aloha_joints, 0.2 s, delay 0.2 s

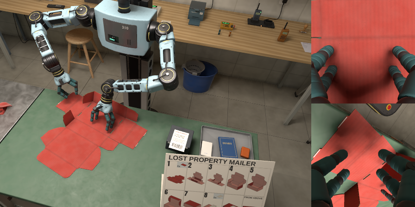R joints 62 74 -82 122 86 -64 -79, 380 -210 884, 2 33 -94, -57 78 26, 46, tips 18 -31 131, 19 31 131, -19 31 131, -19 -31 131. L joints 70 29 -97 103 45 -69 161, 486 38 845, 41 -10 -91, -23 -97 0, 90, tips 19 53 131, 19 -53 131, -19 -53 131, -19 53 131. Torso joints 717. Base. Camera 1155 529 1882, -65 -19 -74, -33 94 5
[1.217, 0.500, -1.689, 1.799, 0.778, -1.203, 2.816, 0.80, 0.019, 0.053, 0.131, 0.019, -0.053, 0.131, -0.019, -0.053, 0.131, -0.019, 0.053, 0.131, 1.082, 1.284, -1.425, 2.135, 1.499, -1.110, -1.380, 0.41, 0.018, -0.031, 0.131, 0.019, 0.031, 0.131, -0.019, 0.031, 0.131, -0.019, -0.031, 0.131, 0.717, 0.000, 0.000, 0.000]

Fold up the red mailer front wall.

[1.198, 0.489, -1.705, 1.777, 0.751, -1.181, 2.823, 0.80, 0.019, 0.052, 0.131, 0.019, -0.053, 0.131, -0.019, -0.045, 0.133, -0.019, 0.055, 0.132, 1.011, 1.396, -1.417, 2.104, 1.602, -1.002, -1.027, 0.27, 0.018, -0.023, 0.130, 0.019, 0.019, 0.129, -0.019, 0.018, 0.129, -0.019, -0.019, 0.129, 0.716, 0.000, 0.000, 0.000]
